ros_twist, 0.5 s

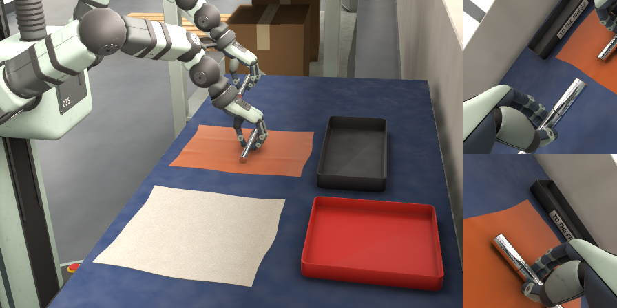R 575 3 15, 0 -1 -100, 100 5 0, 16, tips 13 24 105, 17 53 105, 3 52 104, -10 53 102. L 517 214 81, 0 0 -100, -100 0 0, 12, tips 12 -25 104, 17 -50 105, 3 -49 104, -10 -49 102. Base. Camera 858 -1255 606, -23 87 -43, 97 23 -4

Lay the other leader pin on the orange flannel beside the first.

right_twist: {linear: {x: 0.000, y: 0.000, z: 0.000}, angular: {x: 0.00, y: 0.00, z: 0.00}}
right_gripper: {position: 0.039}
right_thumb: {thumb_x: 0.000, thumb_y: -0.022, thumb_z: 0.000}
right_index: {index_x: 0.000, index_y: 0.028, index_z: 0.000}
right_middle: {middle_x: 0.000, middle_y: 0.027, middle_z: 0.002}
right_ring: {ring_x: 0.000, ring_y: 0.025, ring_z: 0.000}
left_twist: {linear: {x: 0.000, y: 0.000, z: 0.000}, angular: {x: 0.00, y: 0.00, z: 0.00}}
left_gripper: {position: 0.000}
left_thumb: {thumb_x: 0.000, thumb_y: 0.000, thumb_z: 0.000}
left_index: {index_x: 0.000, index_y: 0.000, index_z: 0.000}
left_middle: {middle_x: 0.000, middle_y: 0.000, middle_z: 0.000}
left_ring: {ring_x: 0.000, ring_y: 0.000, ring_z: 0.000}
cmd_vel: {linear: {x: 0.000, y: 0.000}, angular: {z: 0.000}}
